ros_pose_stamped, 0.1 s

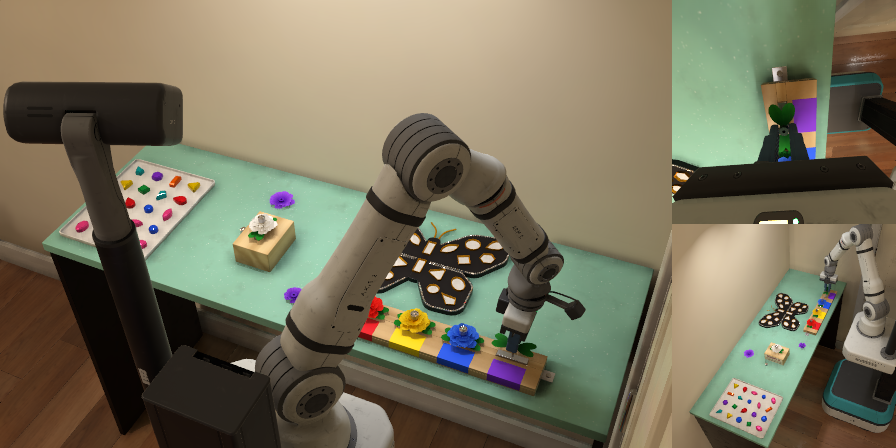R 413 -250 68, 0 8 -100, -100 1 0, 14. Base. Camera -612 -449 1267, 66 36 -66, 44 -90 -5
pose: {position: {x: 0.4131, y: -0.2504, z: 0.0678}, orientation: {x: -0.704, y: 0.709, z: 0.029, w: 0.028}}
gripper: {position: 0.0136}
base: {forward: 0.0000, left: 0.0000, turn_left: 0.000}

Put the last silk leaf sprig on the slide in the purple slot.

pose: {position: {x: 0.4132, y: -0.2504, z: 0.0626}, orientation: {x: -0.704, y: 0.709, z: 0.029, w: 0.028}}
gripper: {position: 0.0068}
base: {forward: -0.0002, left: 0.0000, turn_left: 0.000}
